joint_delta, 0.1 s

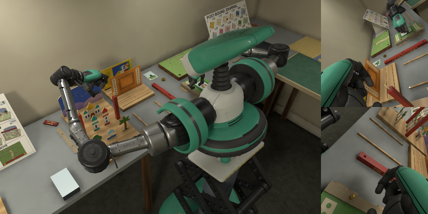R joints 60 85 -58 122 113 -63 -59, 385 -237 56, 0 -1 -100, 6 100 -1, 17, tips 17 25 107, 17 69 108, 6 44 69, -10 41 61, -22 40 55. L joints 83 77 -51 95 131 -82 -54, 477 290 261, 7 -26 -96, -23 94 -26, 17, tips 17 -24 107, 17 -69 108, 6 -43 74, -10 -41 66, -21 -39 60. Torso joints 195. Base. Camera -374 664 992, 56 -47 -68, -65 -76 0

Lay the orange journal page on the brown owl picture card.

R501500501500501497502499t500500500i500500500m500499504r500500502l501499503 L500500500500500500500501i500500500m500500500r500500499l500500500 B500500500
